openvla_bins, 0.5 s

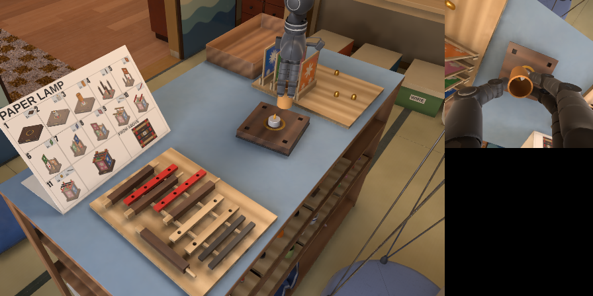R 198 -189 1144, 0 74 67, -23 65 -73, 36, tips 0 -29 176, 15 28 178, -15 30 178. Base. Camera 797, 0 -74 -68

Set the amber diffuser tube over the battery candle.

110 141 124 126 128 128 35 128 128 128 128 128 128 128 128 128 128 128 128
